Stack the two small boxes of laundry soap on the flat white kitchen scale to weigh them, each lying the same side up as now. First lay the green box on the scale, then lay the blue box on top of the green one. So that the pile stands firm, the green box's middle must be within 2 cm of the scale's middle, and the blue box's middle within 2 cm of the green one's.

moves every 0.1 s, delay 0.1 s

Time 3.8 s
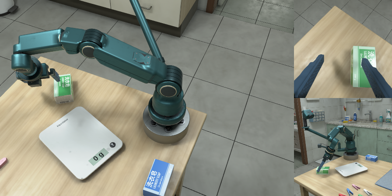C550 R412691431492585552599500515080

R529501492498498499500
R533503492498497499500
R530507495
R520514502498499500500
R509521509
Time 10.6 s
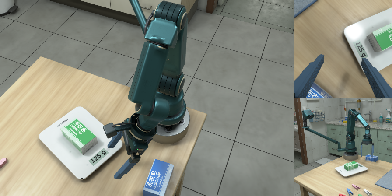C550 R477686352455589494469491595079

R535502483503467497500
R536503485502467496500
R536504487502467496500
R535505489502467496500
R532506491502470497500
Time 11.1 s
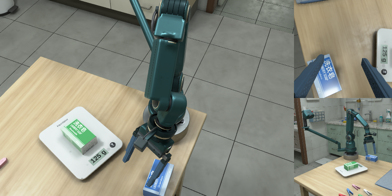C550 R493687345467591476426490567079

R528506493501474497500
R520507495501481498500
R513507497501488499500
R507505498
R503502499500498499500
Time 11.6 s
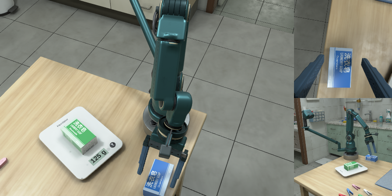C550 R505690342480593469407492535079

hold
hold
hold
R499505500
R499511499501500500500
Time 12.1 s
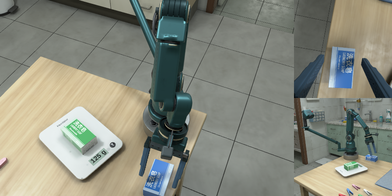C550 R505691342481593469406492533079

R498518498502500499500
R498522498503500499500
R498521498503500499500
R499518498
R500513499502500499500
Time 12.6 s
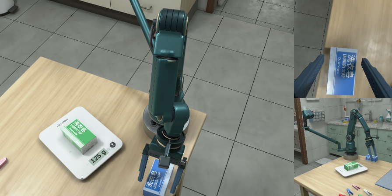C550 R504698341482594472406492533079

R500509500
hold
hold
hold
R500500500500500500466
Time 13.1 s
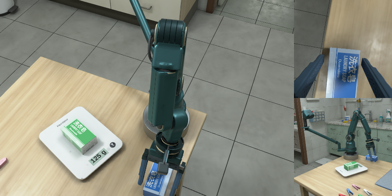C550 R504702341483595473406492533079

hold
hold
hold
hold
hold
R500497500
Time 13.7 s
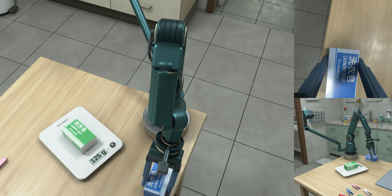C550 R504702341483595473406493533057

R498493499500501500500
R490486496498507500500
R479481493497514501500
R465478491496523501500
R456478491496529501500
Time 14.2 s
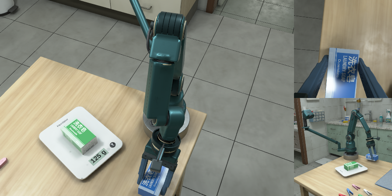C550 R500697339480594473410493544057

R450479495496532501500
R448481501497533501500
R448483507497534501500
R449484512498534500500
R451485518498534500500
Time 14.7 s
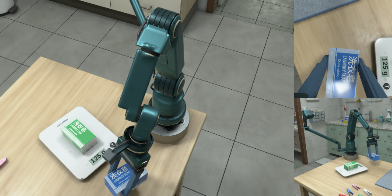C550 R477689339468593481442497582057

R452486523498534500500
R455487529498534501500
R458488533498534501500
R462488537499534500500
R465489540499534499500
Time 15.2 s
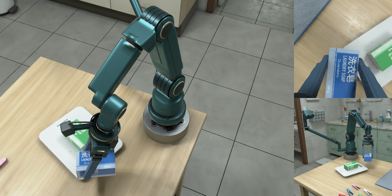C550 R457683351463593496492501600057

R469491543499534499500
R474492546499534499500
R480494549499534499500
R485496549499533499500
R490500545500530498500
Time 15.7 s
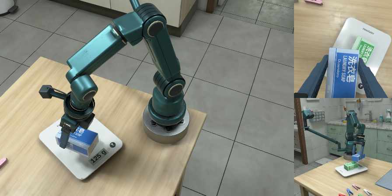C550 R445679371469594512543503590057

R494503539501525498500
R497507528501517498500
R499509517501510498500
R500507508501505498500
hold
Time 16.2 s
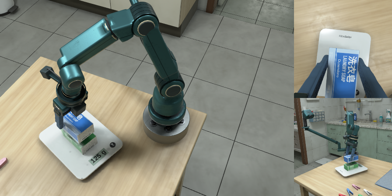C550 R443681384477595521568500573057

hold
hold
R501505499
R501510499500500499500
R501513499
R501513500
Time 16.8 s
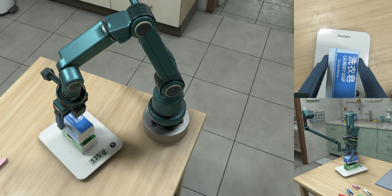C550 R443683384478595522569499572057

R501510500
R500507500
hold
R500502500500500500523
hold
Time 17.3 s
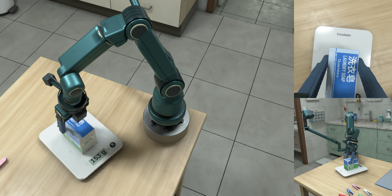C550 R443688384479595522569499572057

hold
hold
hold
hold
R500494500
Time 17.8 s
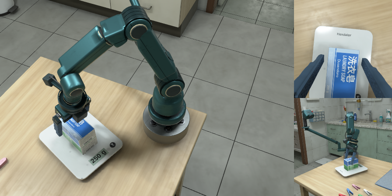C550 R443688384478595522569499572080

R500485500500500501500
R499471499498500506500
R497461499497500511500
R496458499496500514500
R497461500496500514500
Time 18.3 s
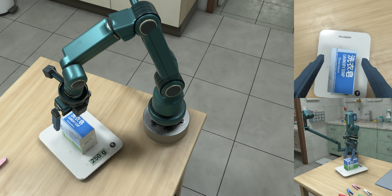C550 R443679384472594520569505572080

R498470500497500511500
R498480500498500508500
R499490500
R499496500
hold
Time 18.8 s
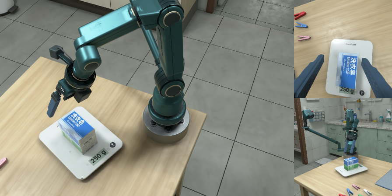C550 R441666384457589516567519572080

hold
hold
hold
hold
hold
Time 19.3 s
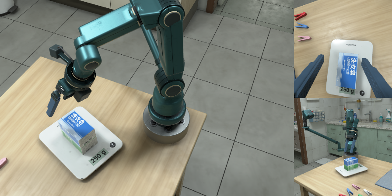C550 R441666384457589516567519572080

hold
hold
hold
hold
hold
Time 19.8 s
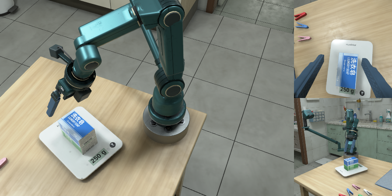C550 R441666384457589516567519572080

done
